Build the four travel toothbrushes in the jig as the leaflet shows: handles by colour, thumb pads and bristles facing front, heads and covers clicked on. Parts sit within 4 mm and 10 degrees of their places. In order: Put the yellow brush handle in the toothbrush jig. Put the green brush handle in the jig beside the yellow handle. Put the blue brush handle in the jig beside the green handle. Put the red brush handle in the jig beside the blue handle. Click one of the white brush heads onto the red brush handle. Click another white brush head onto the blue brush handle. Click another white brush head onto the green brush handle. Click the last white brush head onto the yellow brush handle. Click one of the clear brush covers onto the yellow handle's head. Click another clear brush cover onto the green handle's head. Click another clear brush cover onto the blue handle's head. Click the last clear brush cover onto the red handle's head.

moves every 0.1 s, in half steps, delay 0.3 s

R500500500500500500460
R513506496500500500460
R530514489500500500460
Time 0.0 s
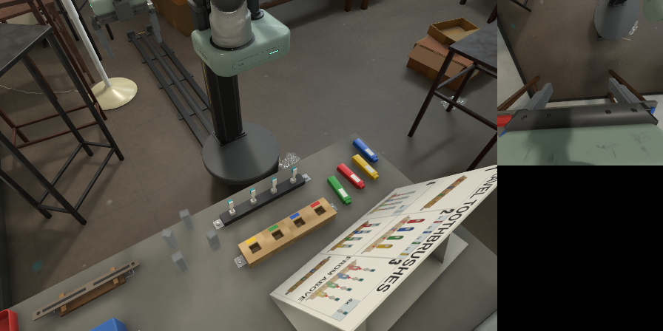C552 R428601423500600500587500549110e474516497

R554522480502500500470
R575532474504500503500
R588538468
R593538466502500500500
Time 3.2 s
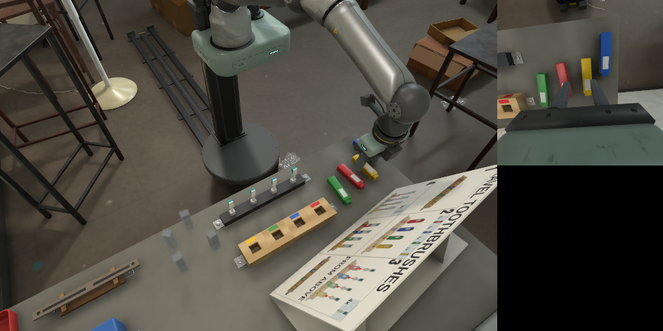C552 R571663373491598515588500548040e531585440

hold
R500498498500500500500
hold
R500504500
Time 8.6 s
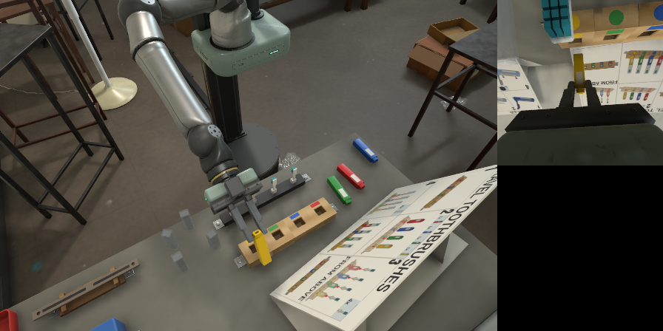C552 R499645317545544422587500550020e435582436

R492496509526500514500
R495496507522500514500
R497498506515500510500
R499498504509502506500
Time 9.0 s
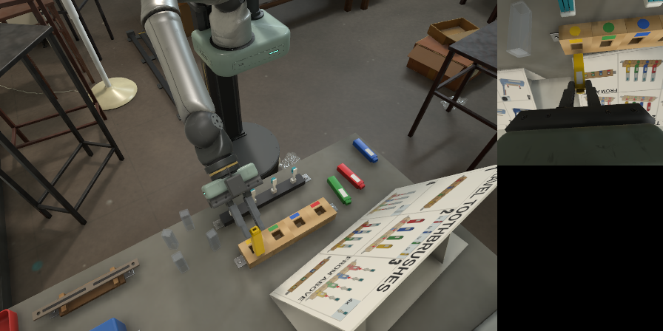C552 R497644319539564433587499550020e451566436

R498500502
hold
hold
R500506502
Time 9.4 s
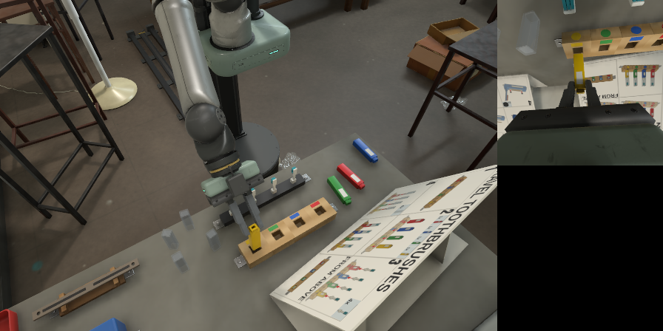C552 R497643320535571439587500549020e458563436

R500514502
R500518500
R500520500
R500522500
R500522500
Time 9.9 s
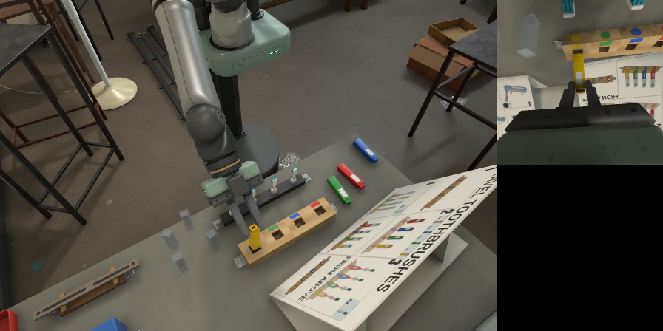C552 R497645320535571439587500549020e457564436

R500522500
R500520500
R500516500
R500512500
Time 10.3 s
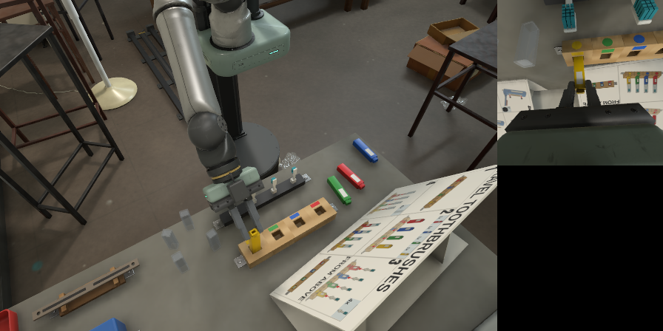C552 R496650320534571438587500549021e457567434

hold
hold
R502504500500498500520
hold
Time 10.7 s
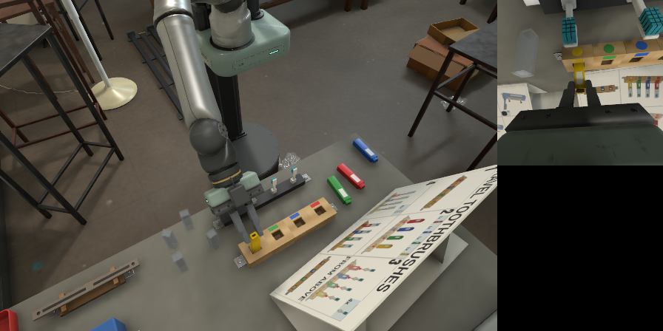C552 R496653320535571438587500549020e456568433

hold
R500500500
R497492504502502500500
R494478509504502503500
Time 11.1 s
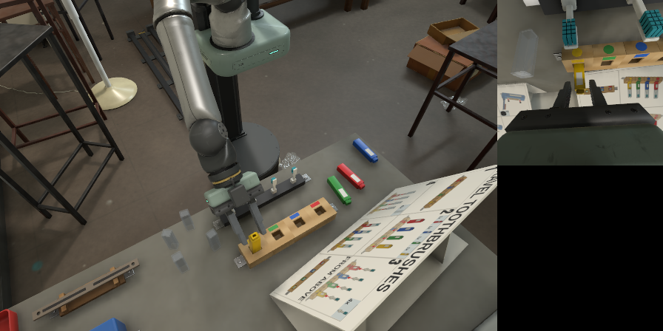C552 R497654320535571439587500550040e456569433

R497462516506500503500
R500454522510500504500
R518462529515502506500
R543482535520504511500e579458511
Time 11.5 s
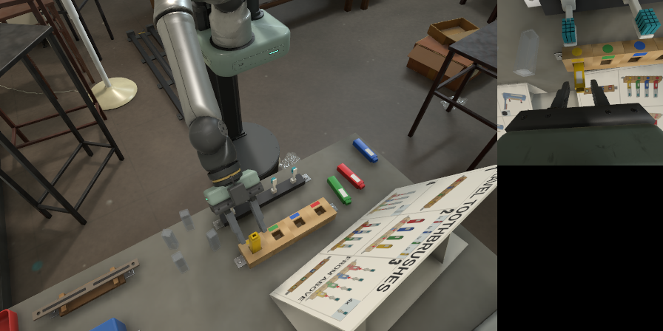C552 R496651321534572439587500549040e457566434

R569502539526504514500e601472502
R586518542530504515500e606490497
R594526544532506515500
R598530546532506515500
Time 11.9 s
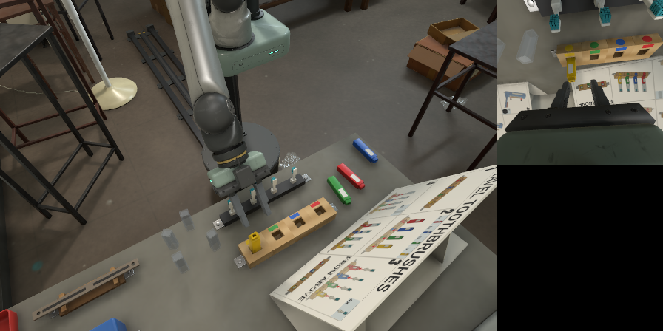C552 R502644329528581449588499548040e472556438

R598528546532504515500
R596528546532504515500
R596530546532504517500
R598530546532504517500
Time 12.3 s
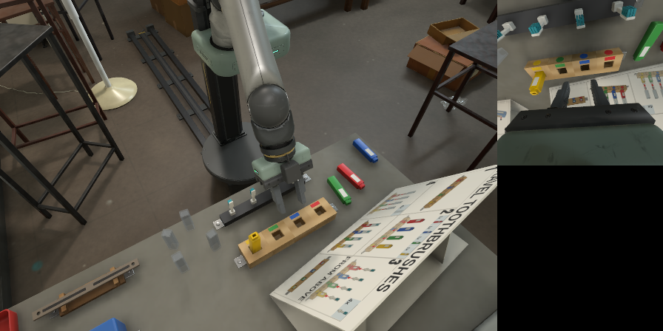C552 R523650339517594469590498544040e494559436

R591532541530504515500
R575536536526504512500
R550540526521504509500
R524538512513502506500
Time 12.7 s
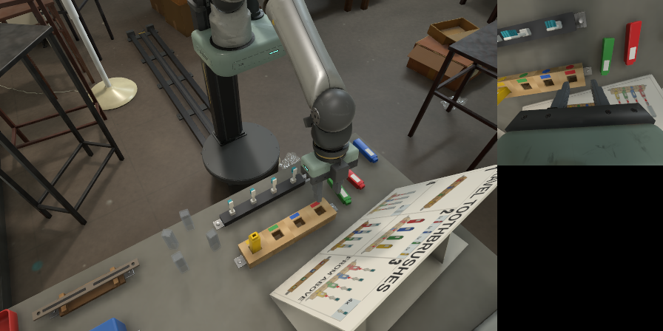C552 R545656349504600492591500541040e511574433

R506528503508500503500
R500512500
R500502500
hold
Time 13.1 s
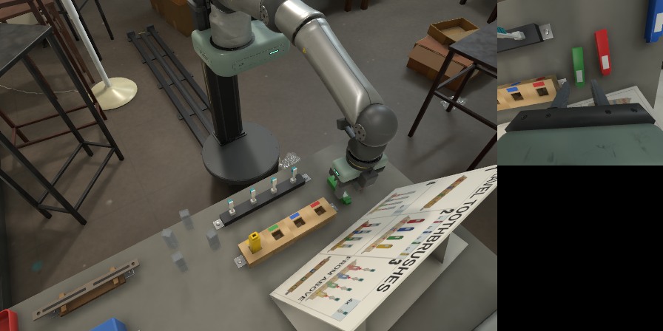C552 R554664353497600506592500539040e518590431

hold
hold
hold
hold
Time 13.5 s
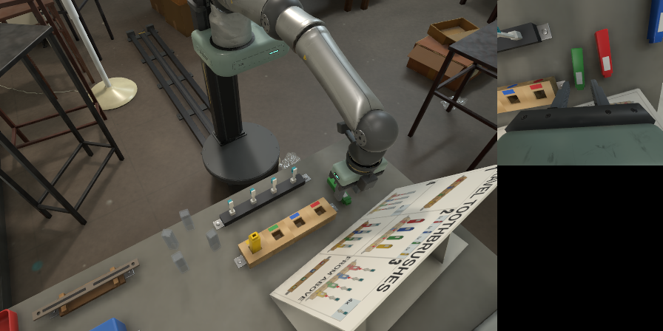C552 R554665354497600506592500539040e518591431

R498500498
hold
R500500500
hold
R500502500
R500512500
R500524500500502500500
R500528500
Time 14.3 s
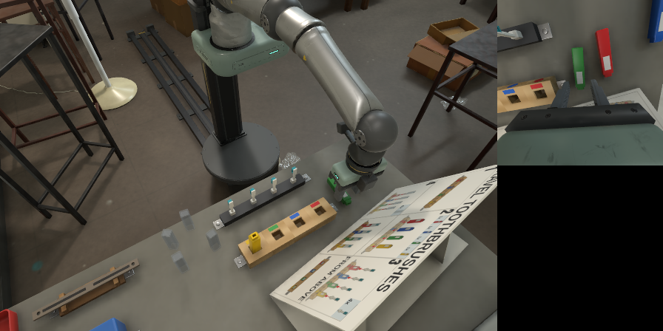C552 R554665353497600506592500539040e518591431

R500522500
R500512500
hold
hold
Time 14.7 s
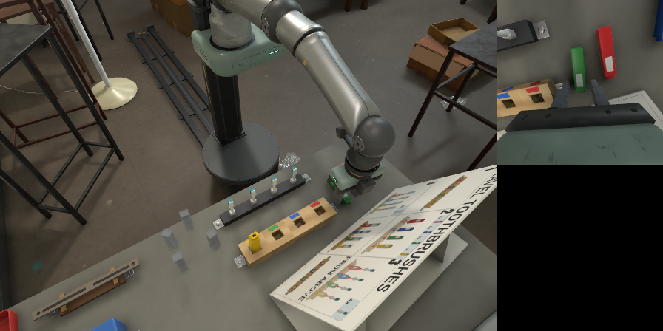C552 R554670353497600506592500538040e518593430

R500500500500500500460
hold
hold
hold
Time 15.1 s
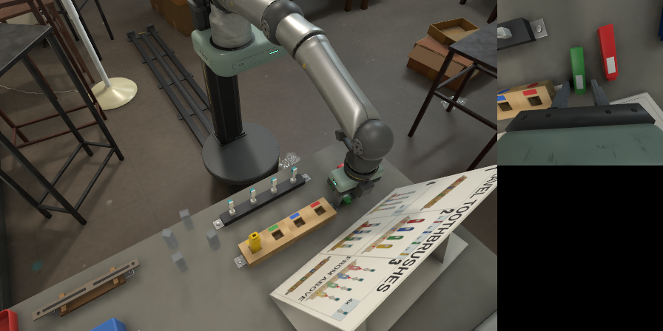C552 R554670353497600506593500538038e518594430

R500498500498500500500
R500486500492500497500
R500470498487498494500
R500448498478498488500
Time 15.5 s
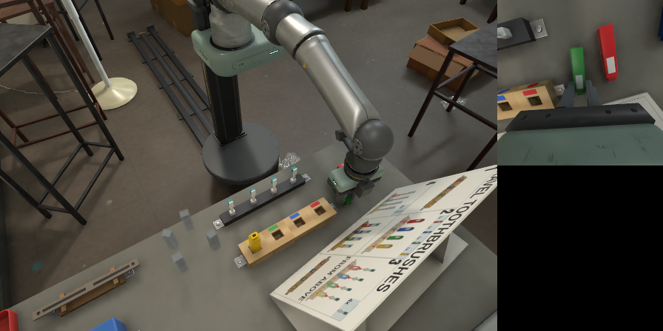C552 R554670353497600506593500538020e518593430

R500436498470498485500
R500428500468498485500
R498432498468496485500
R489442490468496485500
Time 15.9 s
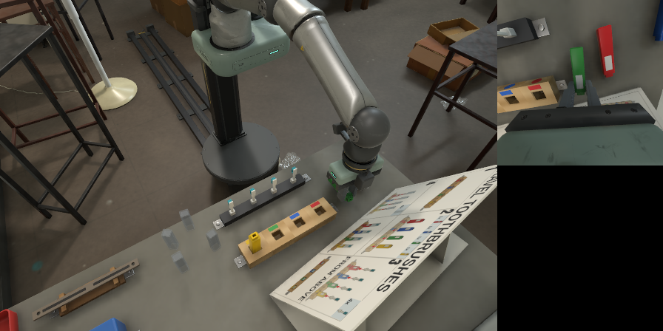C552 R554662353504600493592499539020e514571436

R477454482468498485500
R462472472468498485500
R451484464468498485500
R446490461468498485500
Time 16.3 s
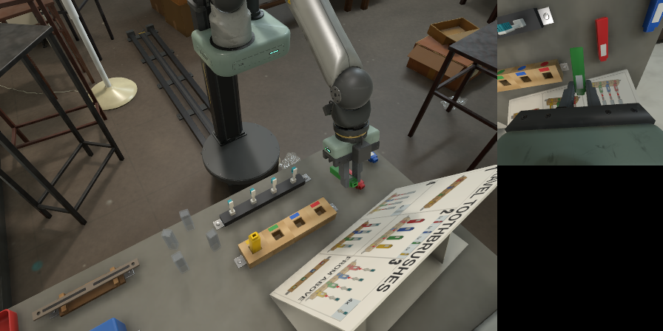C552 R552649351516594469591498542020e507553444

R444492461468496483500
R444492461468496483500
R442492460468498485500
R444492461466498484500
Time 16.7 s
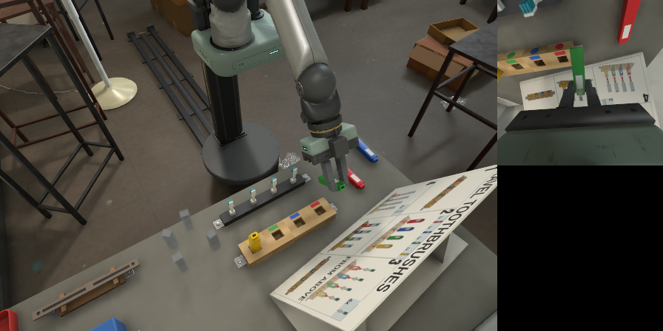C552 R543645345526583450590498543020e498549445

R444492461466496484500
R442492460468496483500
R444490461468496483500
R442490460466496484500
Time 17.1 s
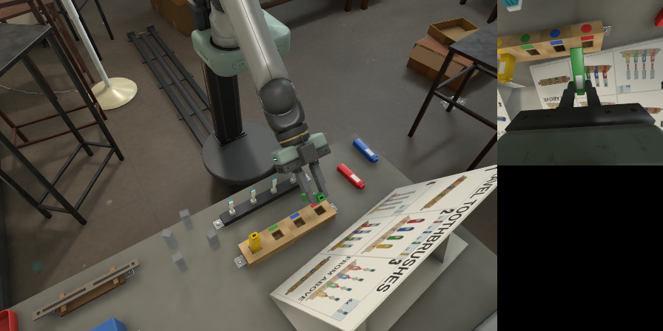C552 R528643335537562430589499546020e471554439

R445494463468498485500
R462510474472498485500
R480522487478498488500
R495518495
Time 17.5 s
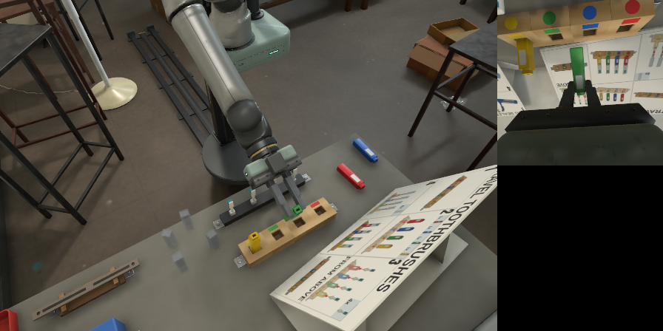C552 R516641326545538419588500548020e447569436

hold
R502502500500500500500
hold
R500504500
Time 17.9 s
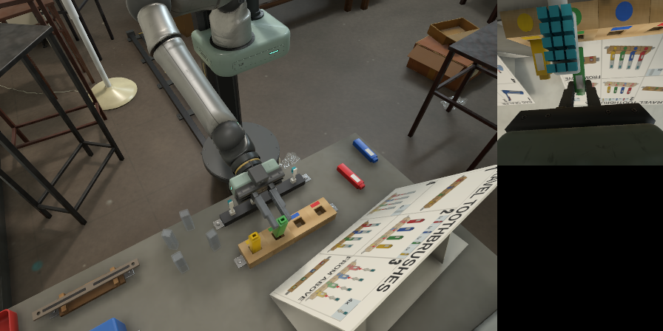C552 R512644323548524415587500549020e440580435

R500508502
R500514502
R499520504
R497524504502500500500
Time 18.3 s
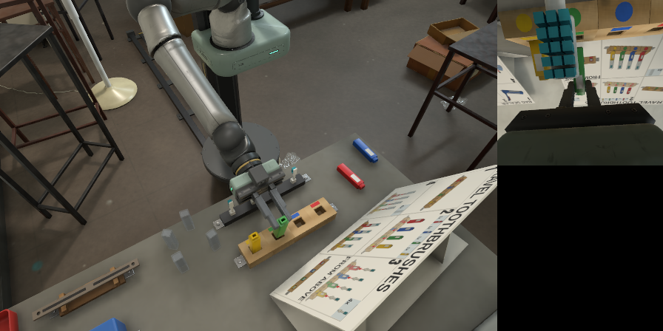C552 R512644323548524415587500549020e440580434

R494522509511500506500
R494518513518500511500
R491526519522500512500
R492526515521500509500
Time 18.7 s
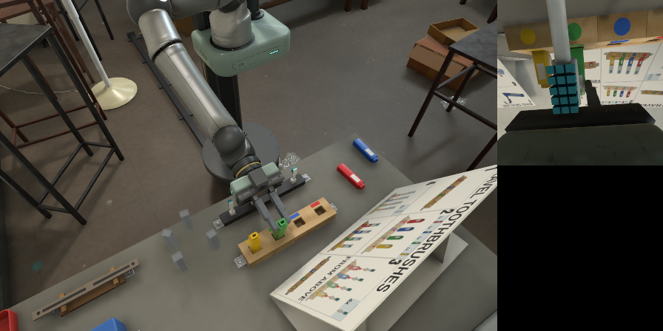C552 R511648324547525416587500549021e441581434

R494522509
R497518508507500505500
hold
R497506504
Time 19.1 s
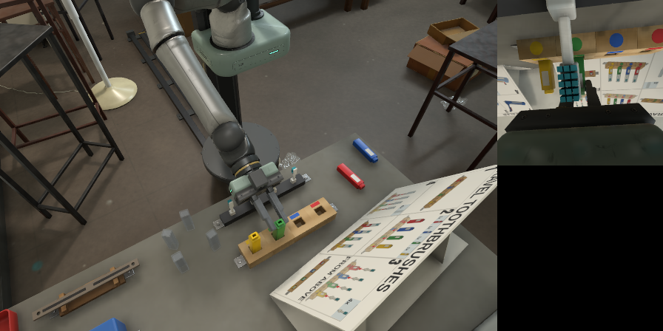C552 R510652326545538419587500549021e444576434

hold
hold
R497506504504500501520
hold
R498504502
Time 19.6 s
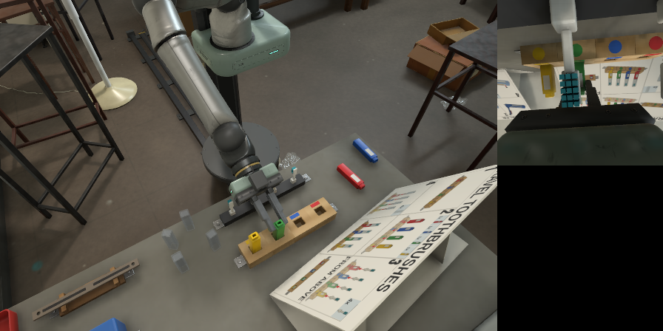C552 R510653326545539420587501549021e444576434

hold
R498492502
R495480507504500503500
R495466515508500503500
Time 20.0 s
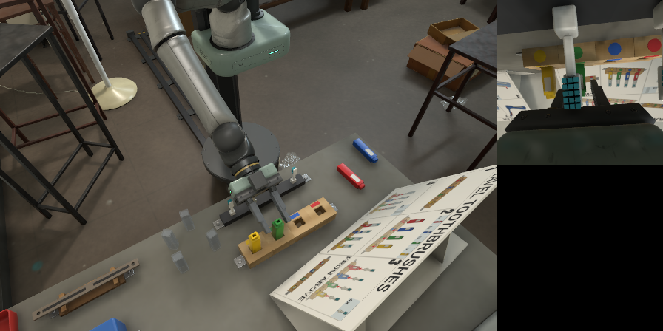C552 R510654327545541420587500549041e444576434

R498456522509500506500
R508460528515500508500
R527476537520500511500
R544494543526500514500
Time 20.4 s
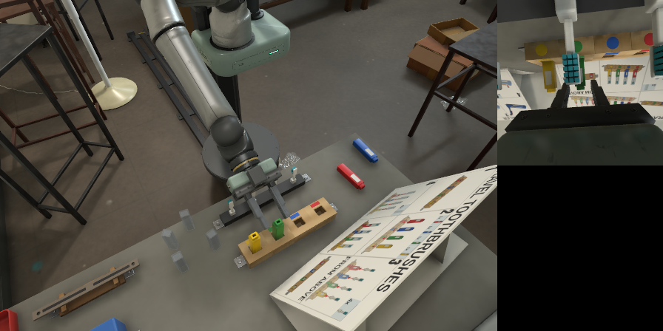C552 R509649329544544422587500549041e446567438

R559510548530502515500
R567520551532502517500
R568522554532502517500
R569522552532502517500
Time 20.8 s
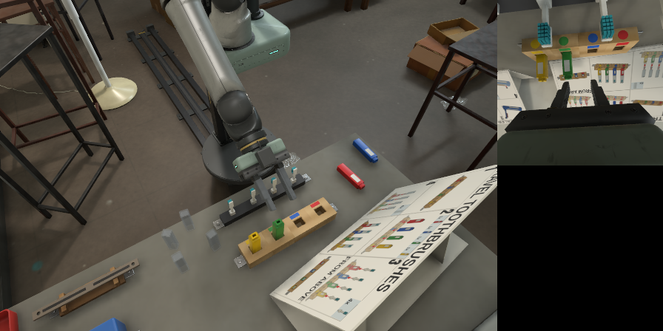C552 R514645336540558429587500549041e457555441

R569522552532502517500
R570522554532502517500
R570522554534500518500
R570522554534500518500
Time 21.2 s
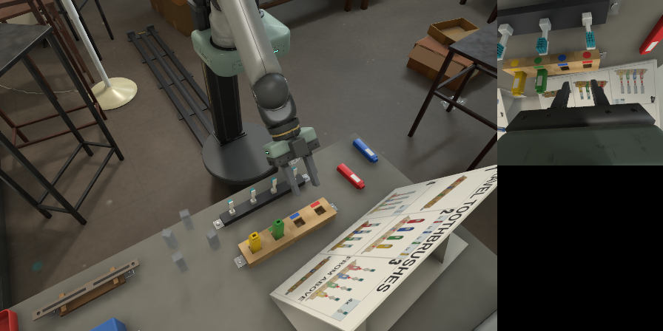C552 R531650349530580447588499548041e487546445

R566522553532502517500
R568522554532502517500
R568522554532500517500
R568522554532500517500
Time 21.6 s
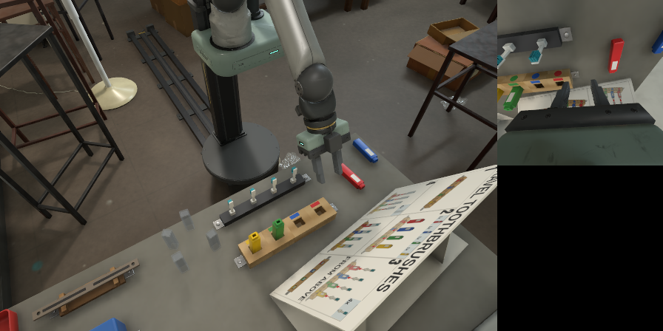C552 R547655362518593469588499547041e505549447

R568522554532502517500
R568522554534502518500
R568522554534500518500
R561520548528500515500
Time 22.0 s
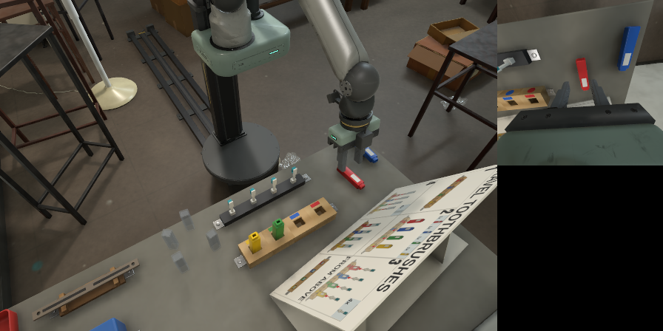C552 R562659374505600492589499546041e518559445

R547516536520500511500
R527508523513500506500
R511504510
hold
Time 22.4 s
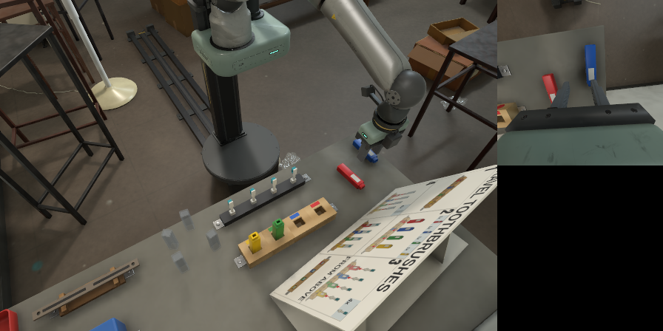C552 R576664385492599514589500545041e530574443

R500500500
hold
R500506500
R500520500
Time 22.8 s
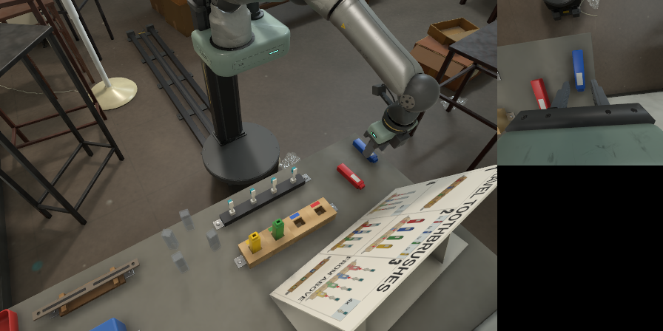C552 R578664387491598518589500545041e531576443

R500528500
R500526498
R500518498500500500500
R500510500
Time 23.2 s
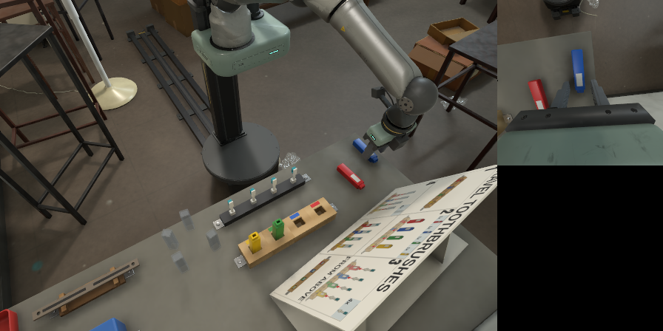C552 R578668387491598518589500545041e531578442

hold
hold
R500500500500500500460
hold
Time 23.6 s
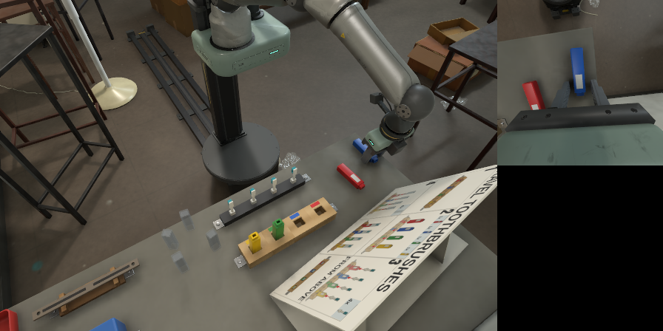C552 R578670387491598518589500545041e531580442

hold
hold
R500488500496500497500
R500470498491500494500
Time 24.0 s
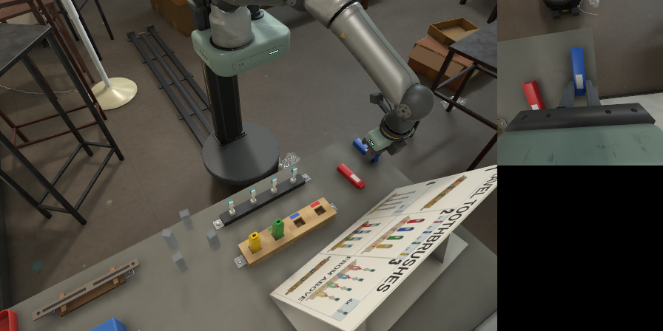C552 R578670387491598518589500545020e531579442

R500446498481500491500
R500424498474500488500
R497416495470498485500
R488424486468498483500
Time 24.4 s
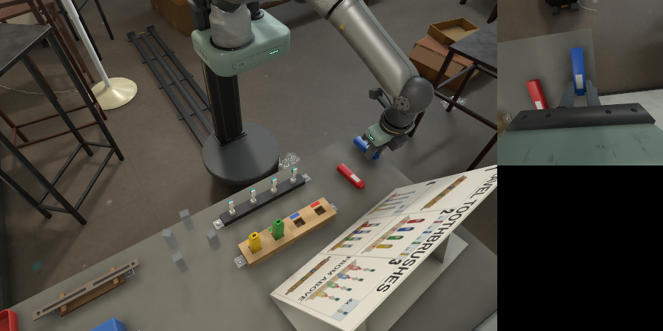C552 R578664386495599511589500545021e529570445

R475442470468500483500
R455464454468500483500
R442484442468498483500
R437490435468498483500
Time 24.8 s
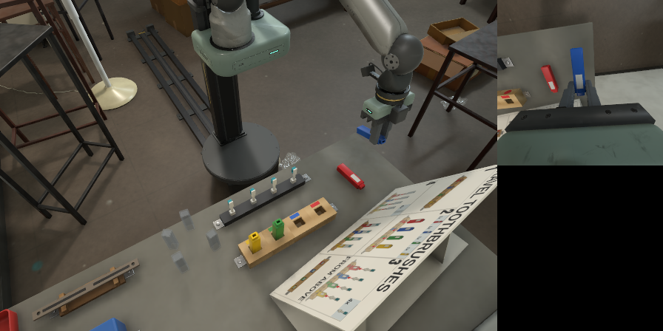C552 R575648383507599487589499546021e521550454

R436492433468500485500
R436492433468500485500
R436494435468498483500
R434494435466498482500
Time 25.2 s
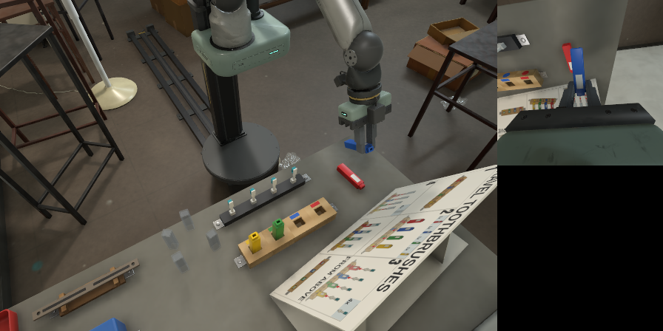C552 R562645369520591464588499547021e511543455

R434492433466500482500
R434492433468500483500
R434492435468498483500
R434494435468498483500
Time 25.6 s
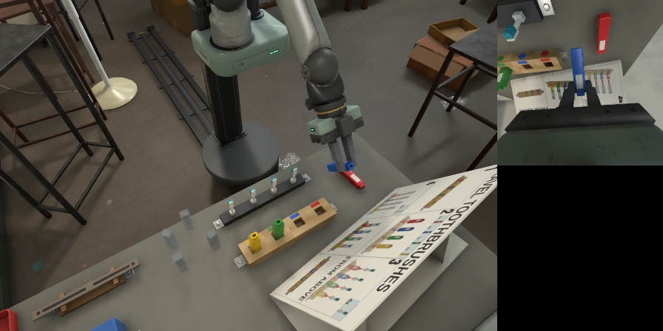C552 R548643354531576443588500548021e497542450

R436492435466498482500e407544461
R436492435466498482500e411552463
R446500447472500483500
R467518468478500486500
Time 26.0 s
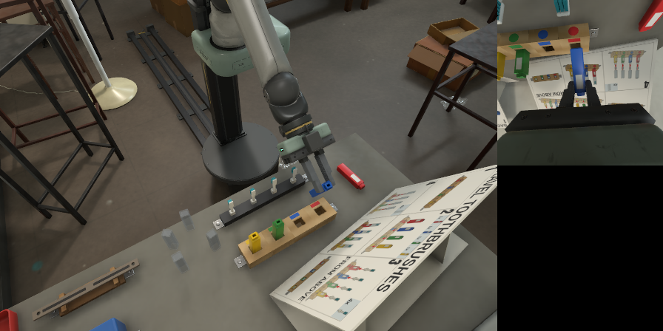C552 R533642339540555427587500549021e477550442

R486522486485500492500
hold
hold
hold
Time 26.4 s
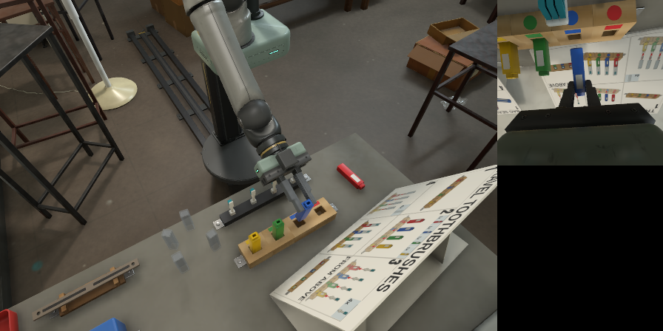C552 R525644331545538419587500549021e466560436

R500502500
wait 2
R500506500
R500514500
R500520502
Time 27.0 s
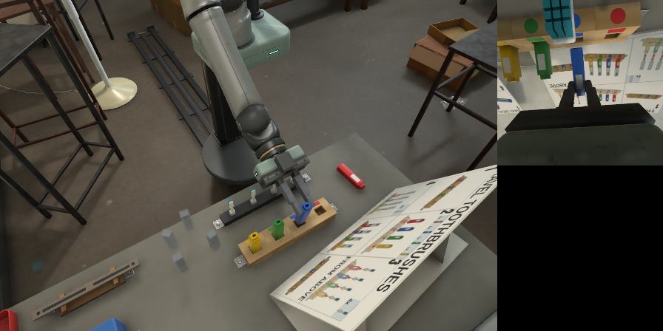C552 R525645331545538419587500549021e466560436

R499524504
R496522510502500502500
R492518513504500503500
R489520517506500503500
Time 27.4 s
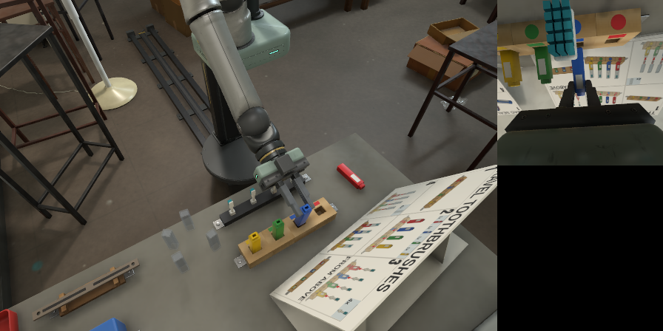C552 R525648331545538419587500549021e466563434

R490522515508500503500
R494520509
R495518505
hold
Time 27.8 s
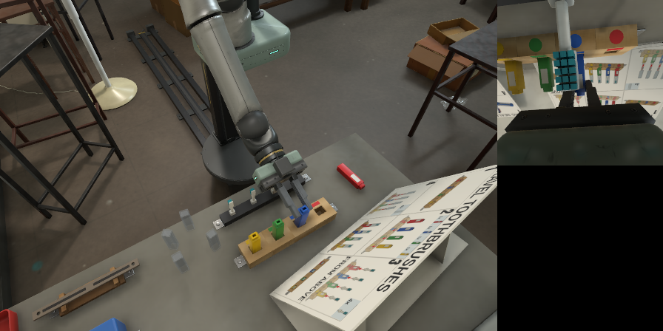C552 R524651333545538419587500549021e465563434

R497506506
hold
hold
R497504504504500503520
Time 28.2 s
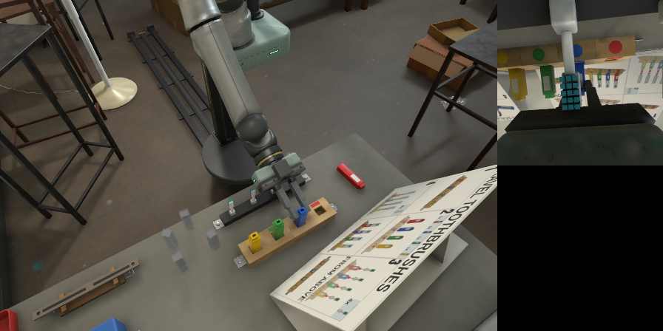C552 R523654334545539420587500549021e465564433

hold
R500502502502500500500
R500500500
R497492504502500502500
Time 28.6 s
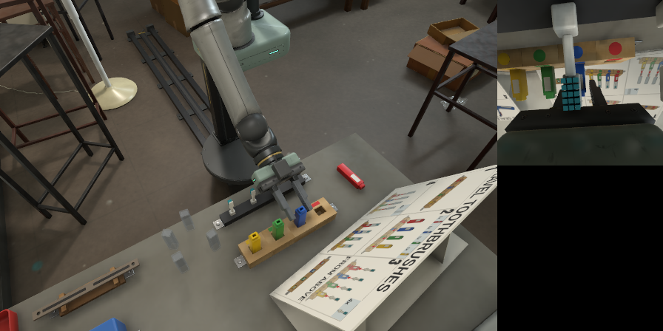C552 R523654334545540420587500549041e466564434

R495478507506500503500
R496464514509498506500
R495456519515498508500
R504462525520500511500
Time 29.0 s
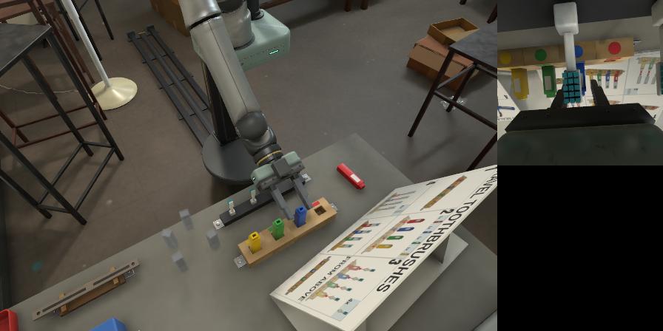C552 R523652335544542421587500549041e465561435

R516480525524500514500
R530498525528498517500
R540514527529498519500
R546522528531500519500
